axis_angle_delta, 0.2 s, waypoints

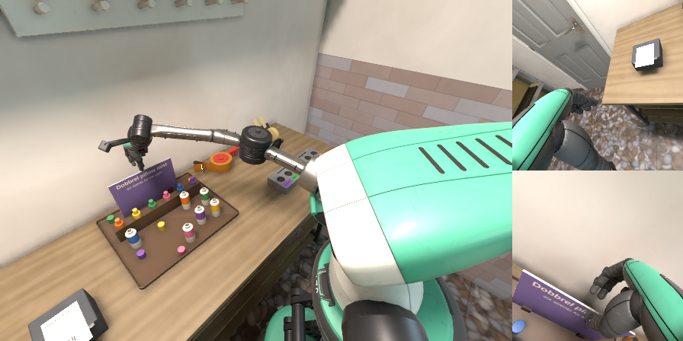R 743 -352 203, 6 -4 -100, 79 -61 7, 25, tips 15 27 124, 24 67 125, 6 67 125, -10 40 66, -21 39 60. L 399 328 319, 0 1 -100, -100 0 0, 96, tips 15 12 123, 21 -106 124, 4 -106 125, -13 -107 122, -28 -104 102. Base. Camera 249 246 717, 8 -77 -63, -99 -12 2

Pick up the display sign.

right position: 0.0 -0.5 -2.0; gripper: 2.0; thumb: 0.0 0.4 0.0; index: 0.0 -0.2 0.1; middle: 0.0 -0.4 0.0; ring: 0.0 0.0 0.0; little: 0.0 0.0 0.0
left position: 0.0 0.0 0.0
base: 0.0 0.0 0.0
